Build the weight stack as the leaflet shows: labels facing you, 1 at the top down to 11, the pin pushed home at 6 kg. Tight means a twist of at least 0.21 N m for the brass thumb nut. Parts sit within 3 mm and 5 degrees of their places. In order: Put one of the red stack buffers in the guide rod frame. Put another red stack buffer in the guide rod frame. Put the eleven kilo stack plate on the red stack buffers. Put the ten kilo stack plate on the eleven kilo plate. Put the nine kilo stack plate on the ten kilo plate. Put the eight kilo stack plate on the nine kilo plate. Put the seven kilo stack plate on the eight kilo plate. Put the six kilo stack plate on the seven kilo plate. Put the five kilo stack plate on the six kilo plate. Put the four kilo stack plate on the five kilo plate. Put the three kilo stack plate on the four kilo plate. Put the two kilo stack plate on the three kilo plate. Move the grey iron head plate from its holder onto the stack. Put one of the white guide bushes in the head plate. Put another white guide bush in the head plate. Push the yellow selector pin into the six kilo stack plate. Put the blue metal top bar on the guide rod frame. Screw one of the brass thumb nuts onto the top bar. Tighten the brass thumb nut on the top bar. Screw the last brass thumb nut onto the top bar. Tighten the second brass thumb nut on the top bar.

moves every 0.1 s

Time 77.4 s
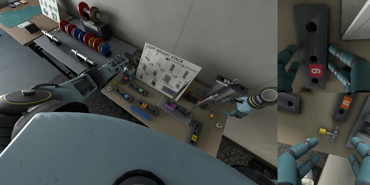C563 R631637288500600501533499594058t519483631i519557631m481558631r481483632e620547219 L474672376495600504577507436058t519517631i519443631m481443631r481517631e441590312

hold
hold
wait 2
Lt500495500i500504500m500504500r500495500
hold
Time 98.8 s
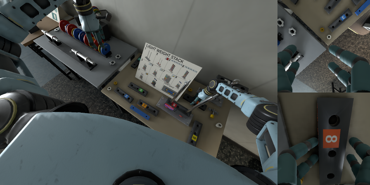C563 R611673318496600495440493420054t519483631i519554631m481554631r481482631e598573260 L445576356500600501516501401058t519517631i519443631m481443631r481517631e391541305

Rt500505500i500496500m500496500r500506500
Rt500500499i500496500m500496500r500506500
Ri500496500m500496500r500501500
Ri500496500m500496500r500500499
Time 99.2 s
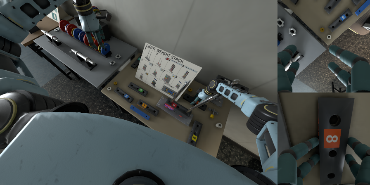C563 R611673318496600495440494420050t519484631i519549631m481550631r481484632e598573260 L445576356500600501516501401058t519517631i519443631m481443631r481517631e391541305

Ri500496500m500496500
Rt500499500i500496500m500496500
Ri500501500m500496500
Ri500499500m500499500r500503499
Rt500512495i500479499m500479499r500520491
Rt500523489i500458493m500459493r500536479
Rt500529483i500446484m500446484r500544467
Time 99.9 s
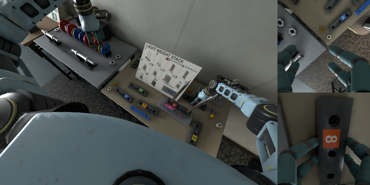C563 R611673318496600495440493420044t519486629i519545631m481545631r481485631e598573260 L445576356500600501516501401058t519517631i519443631m481443631r481517631e391541305

Rr500543468
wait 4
R499498499
hold
hold
hold
R500489499
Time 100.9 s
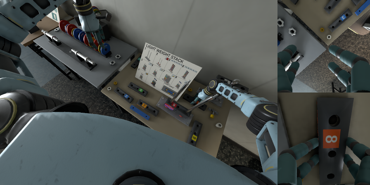C563 R610673318496600495440493420043t519486629i519545631m481545631r481486631e598573260 L445576356500600501516501401058t519517631i519443631m481443631r481517631e391541305

R500479499500501500500
R500467499500507500500t500526485e517476493
R499459499500516500500e519471492
R498450498500529500500e521466489
